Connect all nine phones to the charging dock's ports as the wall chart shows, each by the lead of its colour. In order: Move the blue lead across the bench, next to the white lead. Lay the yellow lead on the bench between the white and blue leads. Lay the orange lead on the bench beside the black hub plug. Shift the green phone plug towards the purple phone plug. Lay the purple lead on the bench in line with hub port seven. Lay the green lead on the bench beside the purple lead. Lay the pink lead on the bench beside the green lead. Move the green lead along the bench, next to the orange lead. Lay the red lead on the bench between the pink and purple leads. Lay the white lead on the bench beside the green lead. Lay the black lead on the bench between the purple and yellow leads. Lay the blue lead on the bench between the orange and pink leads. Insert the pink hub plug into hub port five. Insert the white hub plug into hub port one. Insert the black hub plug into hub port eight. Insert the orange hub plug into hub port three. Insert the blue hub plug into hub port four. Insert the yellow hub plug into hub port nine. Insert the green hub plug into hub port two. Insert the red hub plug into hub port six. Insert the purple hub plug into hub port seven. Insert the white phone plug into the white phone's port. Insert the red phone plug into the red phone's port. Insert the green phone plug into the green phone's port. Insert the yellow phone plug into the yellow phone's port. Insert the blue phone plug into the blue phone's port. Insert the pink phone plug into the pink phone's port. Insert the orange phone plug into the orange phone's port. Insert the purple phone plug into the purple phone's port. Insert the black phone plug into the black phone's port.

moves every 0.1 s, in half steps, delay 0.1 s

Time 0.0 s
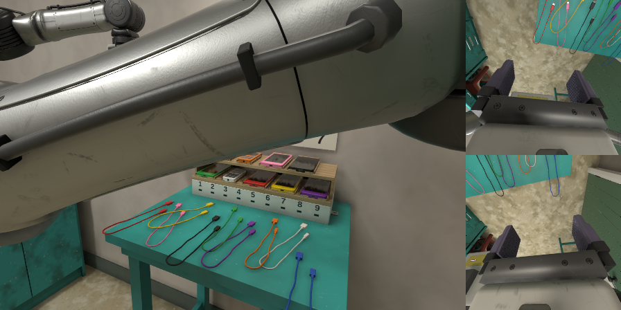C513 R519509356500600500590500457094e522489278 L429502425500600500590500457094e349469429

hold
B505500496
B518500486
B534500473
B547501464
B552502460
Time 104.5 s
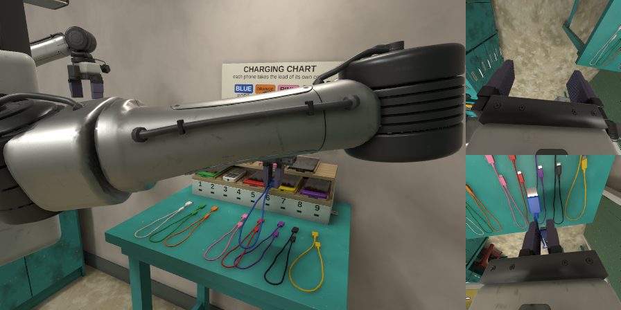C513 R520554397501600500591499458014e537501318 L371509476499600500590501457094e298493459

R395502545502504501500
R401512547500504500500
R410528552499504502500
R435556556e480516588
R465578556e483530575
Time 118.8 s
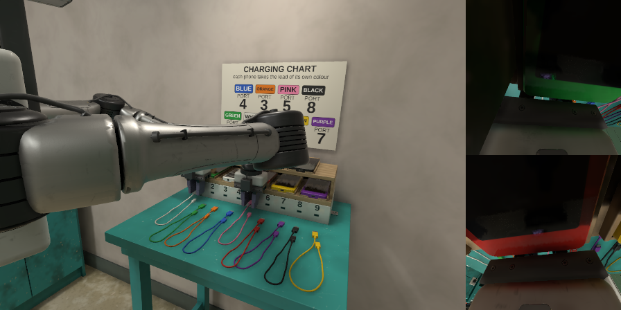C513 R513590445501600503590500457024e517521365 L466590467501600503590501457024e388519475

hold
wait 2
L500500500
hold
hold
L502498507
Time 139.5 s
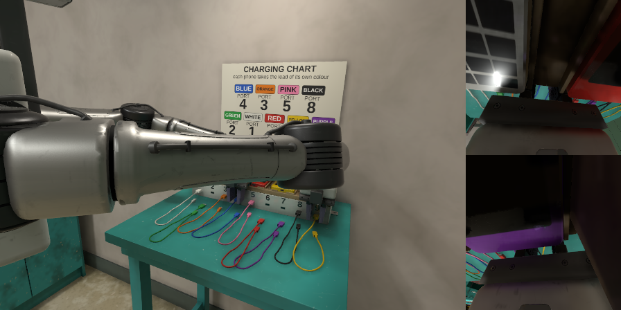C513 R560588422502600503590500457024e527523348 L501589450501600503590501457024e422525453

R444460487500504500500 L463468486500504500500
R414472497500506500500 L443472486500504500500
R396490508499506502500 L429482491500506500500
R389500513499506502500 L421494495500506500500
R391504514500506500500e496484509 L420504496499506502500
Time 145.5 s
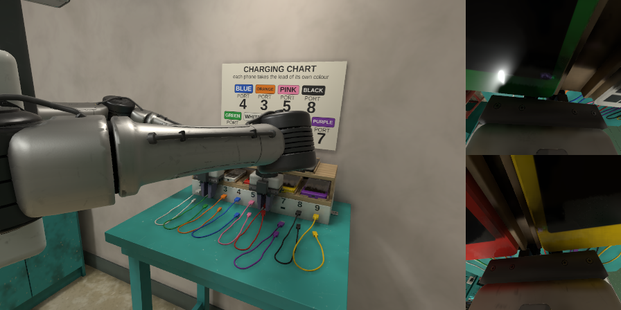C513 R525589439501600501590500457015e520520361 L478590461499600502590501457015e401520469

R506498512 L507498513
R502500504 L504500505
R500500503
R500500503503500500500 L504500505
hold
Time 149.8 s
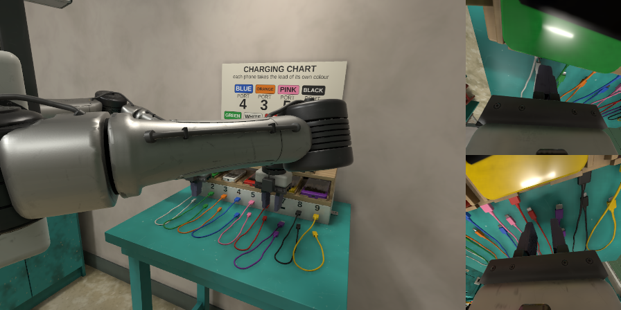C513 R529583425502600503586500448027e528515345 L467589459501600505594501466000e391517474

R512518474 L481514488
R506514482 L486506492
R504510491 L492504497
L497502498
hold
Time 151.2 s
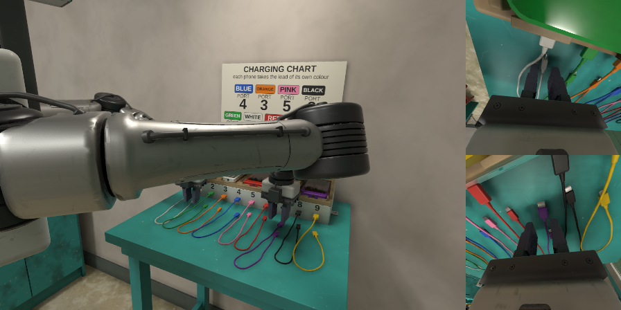C513 R532588419502600503584500445027e530516340 L464593456501600505594501466021e390518475

R501530498 L496508499500498500500
R501528498 L497506500
R500520500 L500506500
hold
R500502500 L500502500
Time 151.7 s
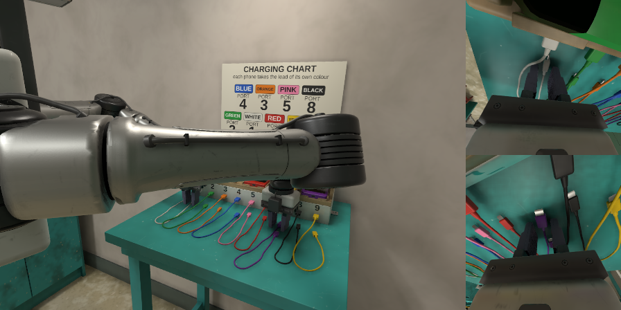C513 R533594419502600503583500445027e530520341 L463594456501600505594501467021e389519475

R501500498500500500473 L500502500500500500479
hold
R500500500 L500500500
hold
hold
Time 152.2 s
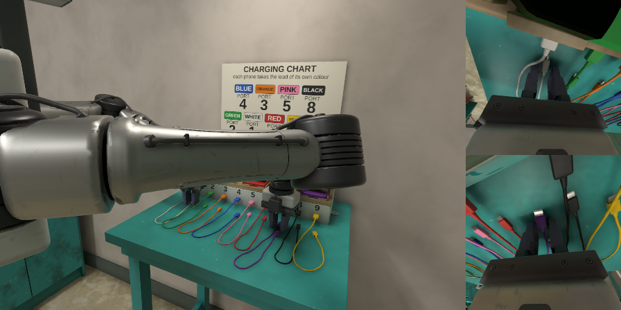C513 R533594419502600503583500445018e530520341 L463595456501600505594501467016e390519475

hold
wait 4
L500500500500500500510
L500500500500500500506
hold
hold
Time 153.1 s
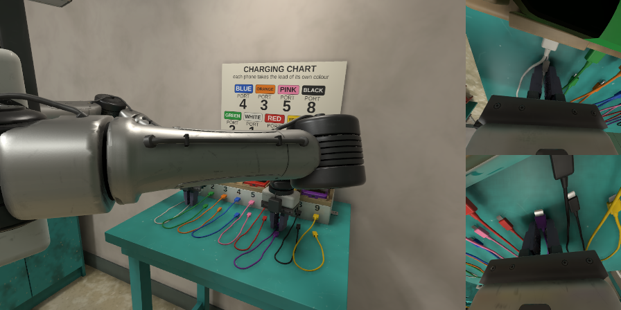C513 R533594419502600503583500445015e530520341 L463595456501600505594501467014e390519475

L498500496
L494500491
L496500489500500500486
hold
hold
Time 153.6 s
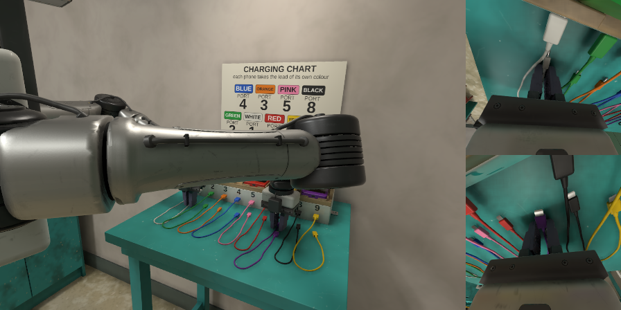C513 R533594419502600503583500445015e530520341 L463595454501600505594501467008e389519475

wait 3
R499494502500498500500 L500488500
R500486503500496500500 L501474498
R501482508500494500500 L508452496500504500500
R500484513500494500500 L519436492500506500500
R501488521500490500500 L546434480500508500500e536466482
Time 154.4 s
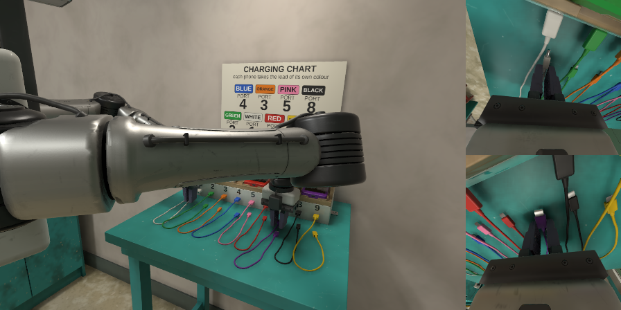C513 R533592419502600503585500447015e530519341 L463589453501600505594501466008e389517475

R502490527500488500500 L570444468500510500500e559470469
R504492528500488500500e488496529 L585456464500512500500e577482458
R503494525501490498500 L588466471500510500500
R504498521501494498500 L573482493500506500500
R503502515500496500500 L552500515
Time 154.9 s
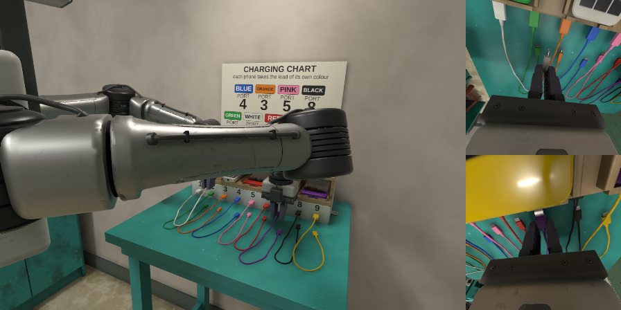C513 R533589426502600503589500455015e527518347 L481575447501600505591501458008e404511467

R503500512 L530504523
R504500511 L517502523
R504500511 L510500520
R506500509 L506500515
L504500508
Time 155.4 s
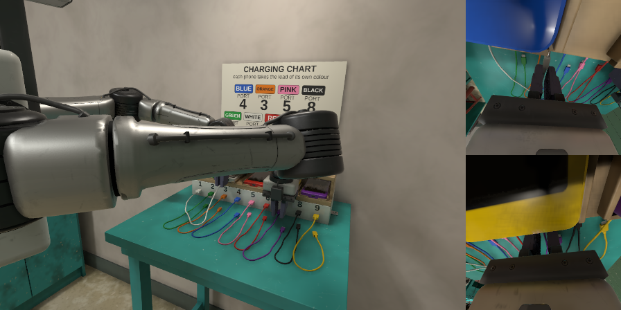C513 R534590429502600503590500457015e526520350 L489575451501600505590501457008e410513463

hold
R500500500
hold
hold
R504498505 L501500506
R506498509 L503500510
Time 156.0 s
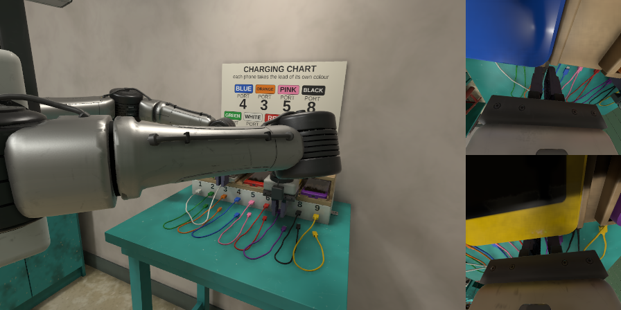C513 R535590430502600503590500457015e526520351 L490575452502600505590501457008e410513463

R506498512 L506500515
R505498516 L509500517
R508496519 L510498523
R512496524 L514498528
R514496528 L516496532
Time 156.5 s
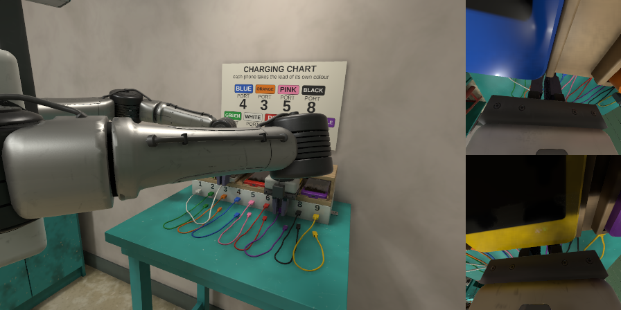C513 R536589432501600502590500457015e524521354 L491575454501600504590501457008e411514462

R514494528 L514496531
R511494521
hold
R506496512 L510496523
R504498505 L507498518
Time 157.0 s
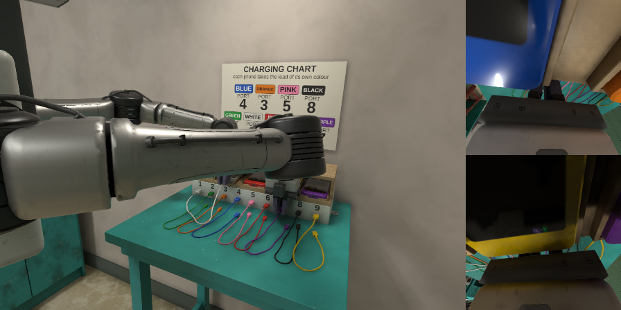C513 R537589433501600502590500457015e522521356 L491575454500600503590501456008e412514462

R502500504 L506498515
Le497492500
hold
hold
R502500501 L501500508
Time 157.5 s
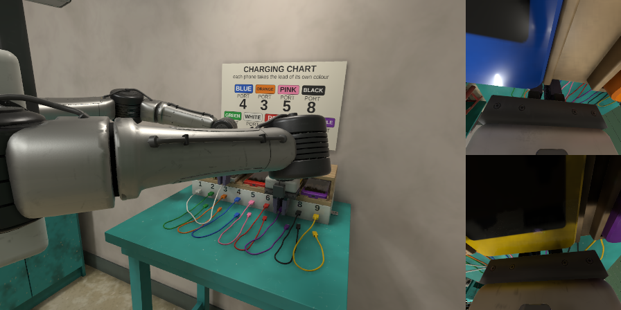C513 R537589433502600503590500457015e524521355 L491575454501600504590501457008e411513462

R500500497 L497500498
hold
L498500496
hold
hold
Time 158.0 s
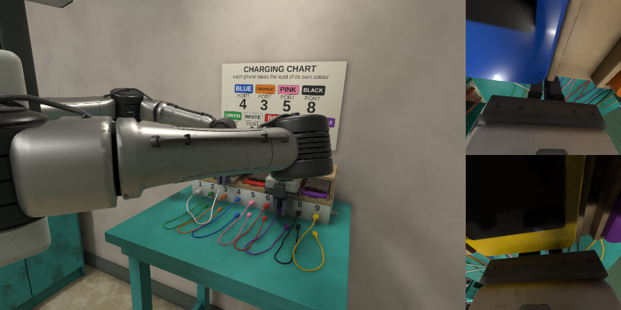C513 R537589433502600503590500457015e524521354 L491575454502600505590501457008e411513463

L504498511
R500500500 L511496521
L513494525
R502500501 L514494531
R504498505 L516494535
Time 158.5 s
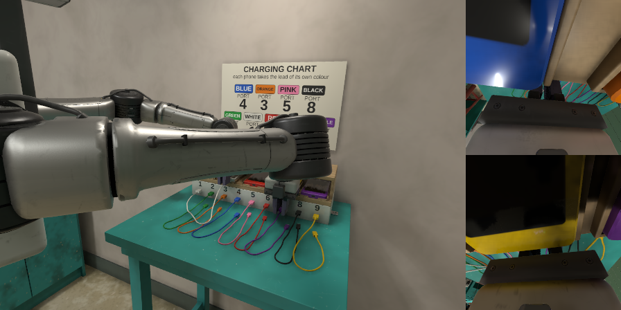C513 R536590433502600504590500457015e524521354 L491575454500600503590501457008e412514462

R504498508497498500510 L516494535
R504498508497498500509 L516492532
L514490528
R506498509500500500500 L514490528
L513492525
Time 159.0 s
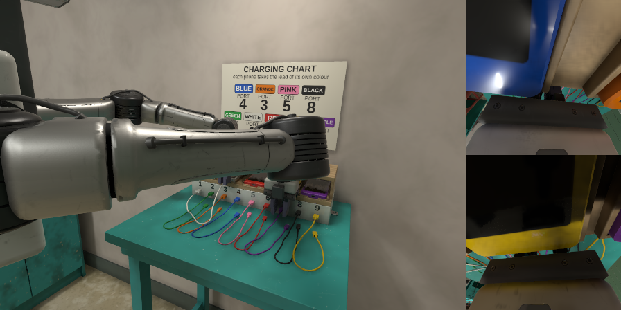C513 R536590433502600502591500457025e523521355 L492575456499600502590502457008e412514461

R508494509 L509496517
L504498508
L502498507
hold
hold
